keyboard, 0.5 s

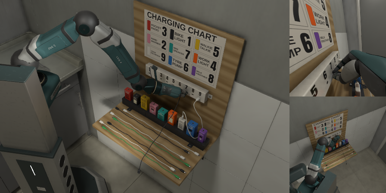R 187 924 1048, 64 57 52, 70 -16 -69, 0, tips 12 38 123, 16 59 126, 7 45 62. Base. Camera 1989, 0 67 74, 100 0 0

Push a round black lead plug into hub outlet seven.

> a7 r3 s10 e1 z15 thumb 2 -12 1 index 0 11 0 middle 0 -1 7
